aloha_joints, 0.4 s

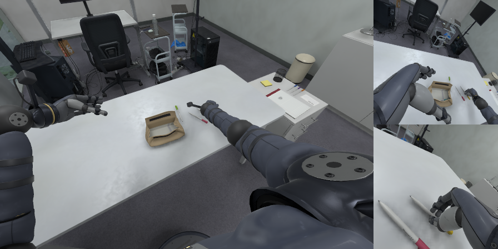R joints 45 23 -32 22 -13 -33 79, 675 -503 18, 18 -14 -97, 63 -75 22, 5, tips 15 36 125, 21 57 126, 3 55 125, -13 51 122, -28 52 109. L joints 39 13 -19 95 52 -73 60, 615 21 365, -8 -87 -48, -97 -4 24, 96, tips 15 12 123, 21 -106 124, 4 -106 125, -13 -107 122, -28 -104 102. Torso joints 790. Camera 117 -38 747, 56 -32 -76, -49 -87 0
[0.677, 0.226, -0.329, 1.655, 0.904, -1.283, 1.053, 1.00, 0.015, 0.012, 0.123, 0.021, -0.106, 0.124, 0.004, -0.106, 0.125, -0.013, -0.107, 0.122, -0.028, -0.104, 0.102, 0.780, 0.395, -0.566, 0.387, -0.230, -0.581, 1.386, 0.05, 0.015, 0.036, 0.125, 0.021, 0.057, 0.126, 0.003, 0.055, 0.125, -0.013, 0.051, 0.122, -0.028, 0.052, 0.109, 0.790]

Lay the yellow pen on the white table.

[0.677, 0.226, -0.329, 1.656, 0.904, -1.283, 1.053, 1.00, 0.015, 0.012, 0.123, 0.021, -0.106, 0.124, 0.004, -0.106, 0.125, -0.013, -0.107, 0.122, -0.028, -0.104, 0.102, 0.770, 0.404, -0.562, 0.420, -0.221, -0.599, 1.375, 0.12, 0.015, 0.032, 0.125, 0.022, 0.061, 0.126, 0.003, 0.059, 0.125, -0.013, 0.055, 0.122, -0.028, 0.056, 0.109, 0.790]
